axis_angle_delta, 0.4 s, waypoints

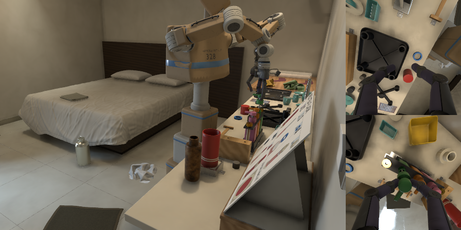R 402 -29 230, 5 -6 -100, 63 -77 8, 18, tips 0 -15 144, 0 20 147. L 286 184 214, 0 0 -100, -83 -56 0, 35, tips 0 26 146, 0 -26 146. Base. Camera 858 -1225 544, -63 70 -33, 74 67 1

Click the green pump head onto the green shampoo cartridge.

right position: 0.0 0.0 -2.2; rotation: 0.90 0.32 0.31 0.5; gripper: 0.4; thumb: 0.0 2.5 -1.3; index: 0.0 -4.5 -3.0
left position: 0.0 0.1 -0.1; rotation: 1.00 0.09 -0.03 0.1; gripper: 3.5; thumb: 0.0 0.0 0.0; index: 0.0 0.0 0.0
base: 0.0 0.1 0.0
